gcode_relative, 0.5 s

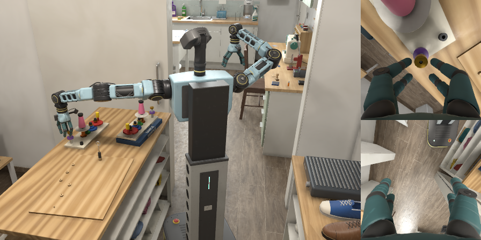R 392 -329 397, 0 0 -100, 0 100 0, 112, tips 19 -66 131, 19 66 131, -19 66 131, -19 -66 131. L 258 748 97, 0 1 -100, -89 -45 0, 35, tips 18 26 131, 19 -25 131, -19 -25 131, -19 25 131. Base. Camera -1524 480 979, 88 -21 -43, -23 -97 -1

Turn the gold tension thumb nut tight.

T2 G91 G1 X0.1 Y0.9 Z0.5 A0.0 B0.0 C0.0 S6.7
T2 M100 (thumb) 0.0 -3.6 0.1
T2 M100 (index) 0.0 5.8 -0.9
T2 M100 (middle) 0.0 5.2 0.0
T2 M100 (ring) 0.0 -4.1 0.0
